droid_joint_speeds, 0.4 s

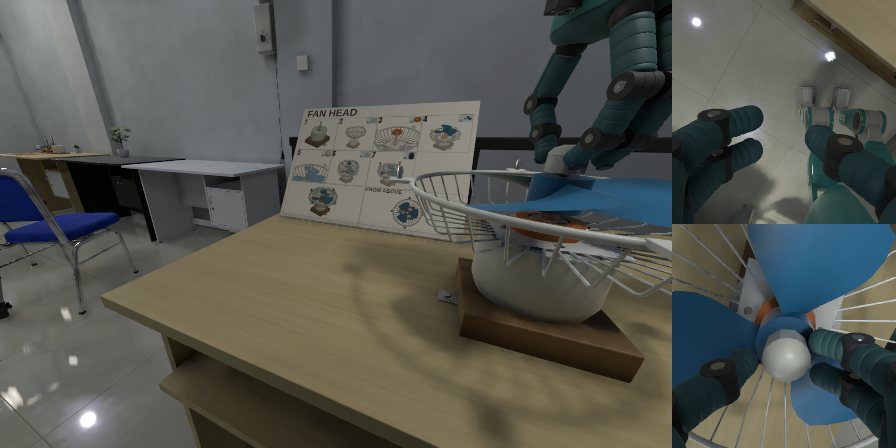R joints 106 90 -62 130 -73 93 76, 390 -250 185, -1 0 -100, -98 18 0, 31, tips 0 -25 145, 12 23 146, -12 24 146. L joints 122 94 -58 127 -56 104 -22, 351 254 294, 0 0 -100, 1 -100 0, 25, tips 0 22 145, 12 -21 146, -12 -21 146. Torso joints 386. Base. Camera 188 -11 195, 93 -11 -34, -12 -99 0

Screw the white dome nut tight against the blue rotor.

[-0.05, -0.02, 0.10, 0.01, -0.01, 0.03, -2.10, 0.75, 0.000, 0.000, 0.000, 0.000, 0.000, 0.000, 0.000, 0.000, 0.000, 0.01, 0.00, 0.01, 0.00, 0.01, 0.01, 0.00, 0.80, 0.000, 0.000, 0.000, 0.000, 0.000, 0.000, 0.000, 0.000, 0.000, -0.003, 0.000, 0.000, 0.000]
